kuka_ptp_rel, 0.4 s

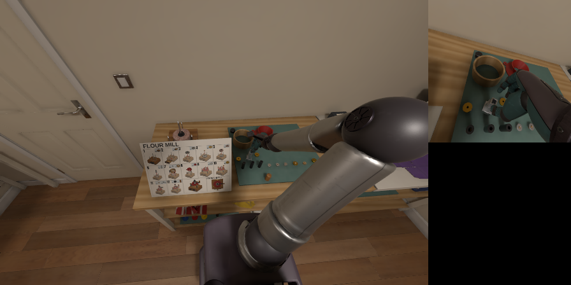R joints 54 27 35 123 -5 -2 4, 498 -107 129, 9 24 -97, 93 -36 0, 19, tips 15 23 124, 15 70 126, 6 44 74, -10 40 66, -21 39 59. Torso joints 726. Base. Camera 19 147 758, 65 -5 -76, -8 -100 0

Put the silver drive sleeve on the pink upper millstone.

PTP_REL {A1 -0.70, A2 -0.07, A3 -0.46, A4 0.12, A5 0.22, A6 -0.24, A7 0.11}
GRIP(18.7)
